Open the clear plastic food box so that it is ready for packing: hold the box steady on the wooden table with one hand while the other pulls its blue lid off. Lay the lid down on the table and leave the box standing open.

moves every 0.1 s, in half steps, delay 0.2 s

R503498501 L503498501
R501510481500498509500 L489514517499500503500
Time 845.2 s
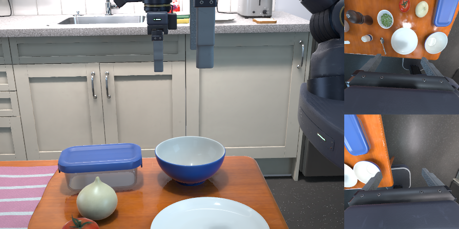C521 R489559493500600500498500600110e553471528 L507531387500600500498500600110e585461386

R500526450498498522500 L467538543499498507500
R500538425497496531500 L450556563499498507500
R502538419497496536500 L446558568500496509500
R502538419497496536500 L448556567499496510500
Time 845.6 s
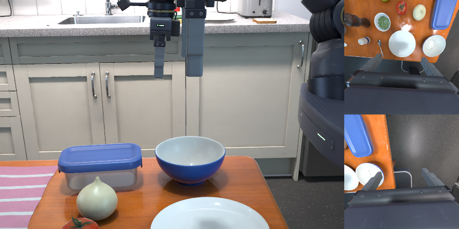C521 R488562487490600499497501600110e554470526 L503537393497600500497500600110e582461386

R503536421498496535500 L449556566499498510500
R502538419498496535500 L447558565499498512500
R500536420497496536500 L447558565501496511500
R502538419497496536500 L446558568501496511500
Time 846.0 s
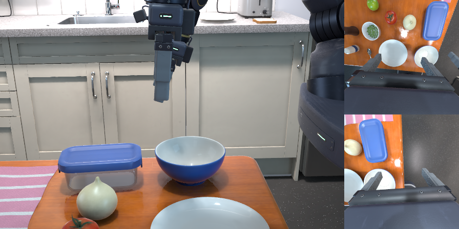C521 R488571470466594498494500600110e555468515 L491549407492600499495501600110e570465390

R503538421497496536500 L448558567499498510500
R504536423498496533500 L448554564499498510500
R502530433497496529500 L454548557500498509500
R501524443498498526500 L455546556500498509500
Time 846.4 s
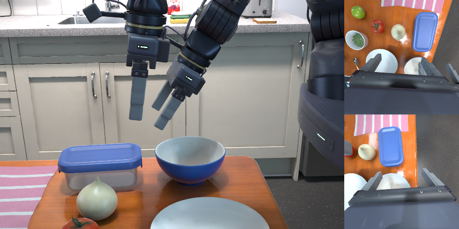C521 R488579453444582494491501600110e561469489 L480562420485599498493501600110e558470397

R500508466499500519500 L454550557499498510500
L448556564499496510500
L445558571499496512500
R500500504500500500500 L450552563500498509500
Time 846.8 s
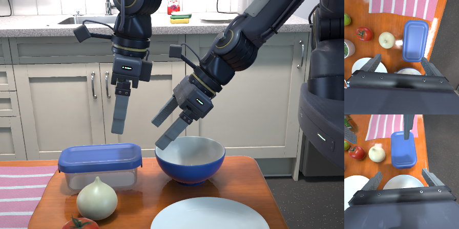C521 R488583443432573493489500599110e581483455 L468574434479598497490500599110e545480409

R503500501 L472530536
hold
L501496502499500503500
L503498501
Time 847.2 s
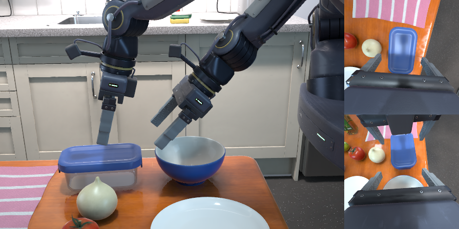C521 R488583443432573493489500599110e581483455 L461581442475597497489500599110e539486416

hold
hold
hold
R504498503 L503496501
R504496503 L504496500
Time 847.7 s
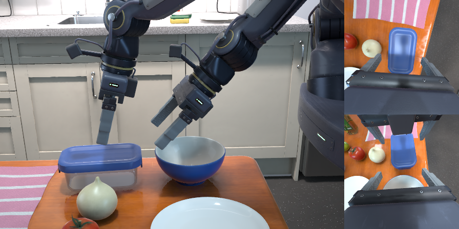C521 R488583443432573493489500599110e581483455 L461581442474597497489500599110e539486416

hold
hold
L501498502
hold
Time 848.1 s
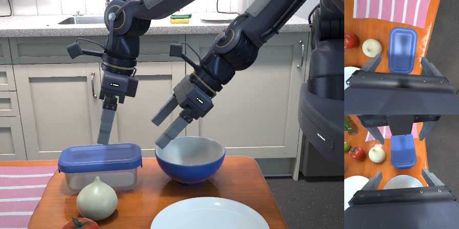C521 R488583443432573493489500599110e581483455 L462581442474597497489500599110e539486416

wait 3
R494530501e495536471
R488560499
R491572500500498500500
R501558502
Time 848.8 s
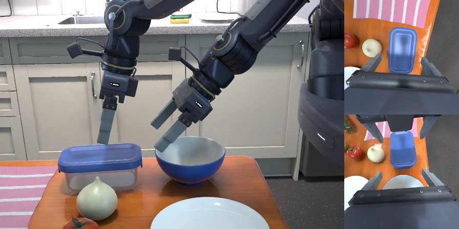C521 R487587443432573493489500599110e581485453 L462581442474597497489500599110e539486416

R523534508
R540512510
R552504515
R551506514
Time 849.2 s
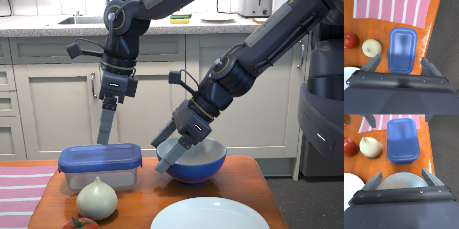C521 R489597443432573492488500599110e583499443 L461581442474597497489500599110e539486416

R538506511e538514486
R517506507
R474506503
R436506500 L501504502
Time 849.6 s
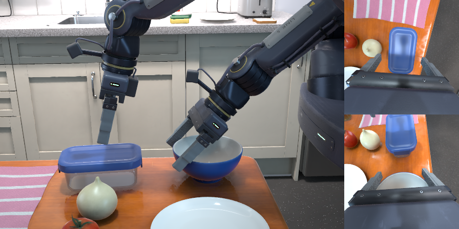C521 R497597445432573492488500599110e593501440 L462581442474597497489500599110e539486416

R419506498 L499530503
R428510498 L497556504
R446520497 L497558504501500502500
R457530496 L494546501
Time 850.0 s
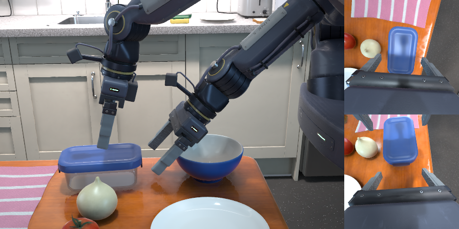C521 R484599445433573492489500599110e581500443 L461585442475597497489500599110e538487416

R466534496 L493536499
R469532497500500500494 L493534499500500500460
R481522499 L496522500500500500460
R493510499 L498508501500500500460
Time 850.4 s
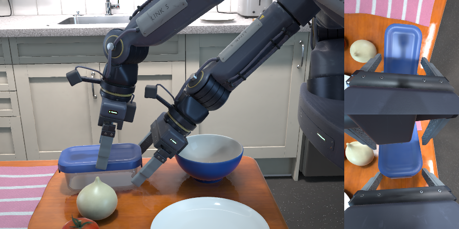C521 R474606444433573492489500599110e569507445 L459596442474597497489500599110e534494418

L503498501500500500460
L503496501500500500490
R501498502498500501460 L503496501500500500490
R501498502498500501460 L501498502500500500490
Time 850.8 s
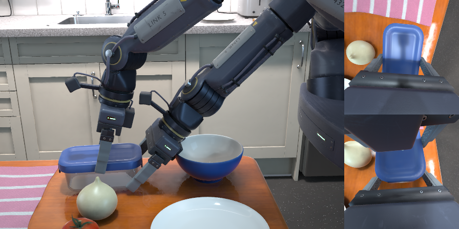C521 R473608444433573492488500599104e567508445 L459597442474597497489500599097e533495418

R501498502500500500460
R501498502500500500460
R501498502500500500490
R504498503500500500490
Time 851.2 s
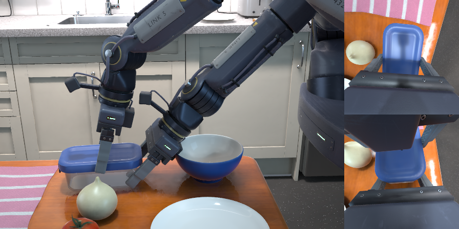C521 R473608444433573492488500599075e568509445 L459597442474597498489499599097e533495418

R504498503501500502490
hold
hold
R501498502500500500500
hold
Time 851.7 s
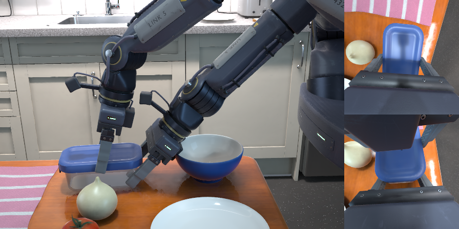C521 R473608444432573492488500599075e568509444 L459597442474597498489499599097e533495418

hold
hold
L503490501
L503482501
L503472501
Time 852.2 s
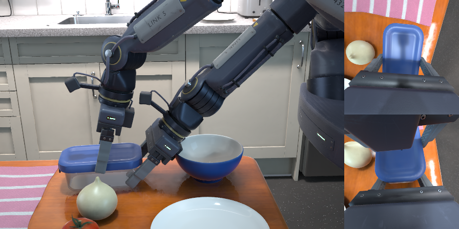C521 R473608444432573492488500599075e568509444 L459597442474597498489499599097e533495418

L500466500
L491460500
L484450500
L487428500
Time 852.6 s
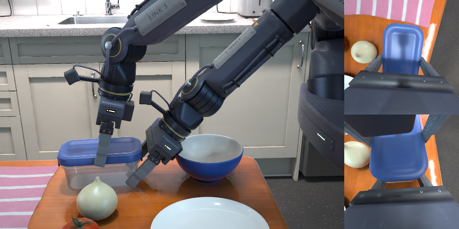C521 R473608444432573492488500599075e568509444 L459593442474597497489500599097e535493418

L493408499
L498398501
L501402502
L503434501
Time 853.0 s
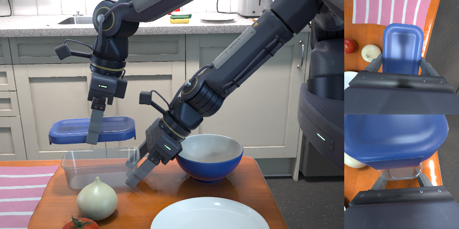C521 R473608444432573492488500599075e568509444 L456579442474597498489500599097e537489416

L503476501
hold
hold
hold
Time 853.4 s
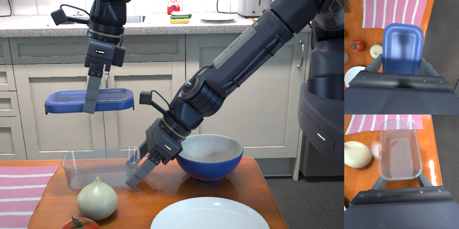C521 R473608444432573492488500599075e568509444 L456565442474597498489500599097e541484415

hold
R482498501 L503498501500514500500
R461498503 L501498502500528500500
R448498505 L500498500500536500500
R453498505500500500525 L501498502501538502500e495508471
